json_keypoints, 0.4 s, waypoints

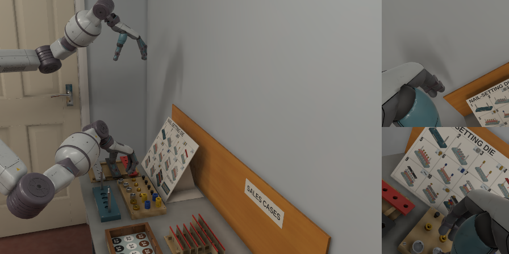R 685 -108 108, 4 0 -100, 100 3 4, 31, tips 21 32 153, 33 84 154, 9 84 154. L 800 131 588, 0 0 -100, -100 0 0, 119, tips 22 14 152, 30 -130 154, 6 -130 154. Base. Camera 236 -1608 888, 44 83 -34, 89 -45 5
{"right": {"points": [680.4, -107.8, 227.9, 659.3, -108.7, 107.0, 710.6, -106.9, 109.0], "thumb": [21.4, 32.3, 153.1], "index": [33.4, 83.7, 154.5], "middle": [9.2, 84.3, 154.1]}, "left": {"points": [800.2, 131.5, 707.7, 731.0, 131.5, 587.5, 870.0, 131.2, 587.8], "thumb": [21.6, 13.6, 151.9], "index": [29.9, -129.6, 153.6], "middle": [5.8, -130.1, 154.5]}, "base": [0.0, 0.0, 0.000]}

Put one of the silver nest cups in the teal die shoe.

{"right": {"points": [680.3, -107.8, 223.9, 659.0, -108.7, 103.0, 711.0, -106.9, 105.0], "thumb": [21.3, 32.4, 153.8], "index": [33.4, 83.9, 154.5], "middle": [9.2, 84.4, 154.1]}, "left": {"points": [800.1, 131.4, 707.1, 730.8, 131.4, 587.0, 869.8, 131.1, 587.2]}, "base": [-0.1, 0.0, 0.000]}
